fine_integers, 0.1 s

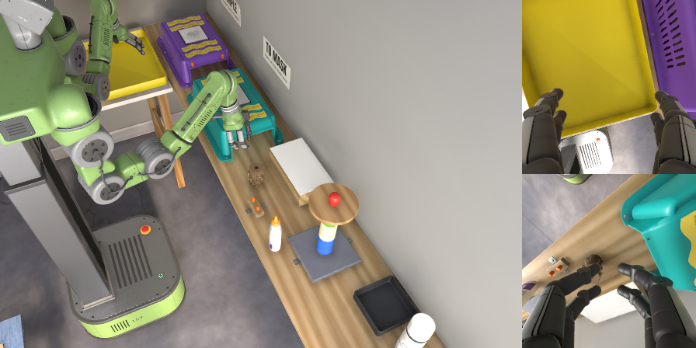R 549 -104 149, 19 -13 -97, 54 84 -1, 24, tips 19 -20 147, 18 20 147, -18 20 146, -18 -20 147. L 297 577 159, 14 23 -96, 96 -26 8, 126, tips 18 74 147, 18 -74 147, -18 -74 147, -18 74 147. Base. Camera 161 -1120 1256, 27 59 -76, 91 -41 0
54883,-10404,14944,8233,28002,-1033,2421,1881,-1998,14698,1842,2023,14685,-1842,1988,14647,-1842,-2026,14657,29741,57670,15943,-23846,-18471,-3891,12610,1842,7400,14658,1842,-7407,14654,-1842,-7407,14654,-1842,7408,14654,0,0,0

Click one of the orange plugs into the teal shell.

54357,-16125,13593,9876,27335,-1403,2430,1885,-1996,14702,1842,2014,14690,-1842,1997,14642,-1842,-2055,14652,29751,57682,15935,-23828,-18454,-3909,12610,1843,7401,14657,1842,-7408,14653,-1842,-7408,14653,-1842,7408,14653,1,2,2
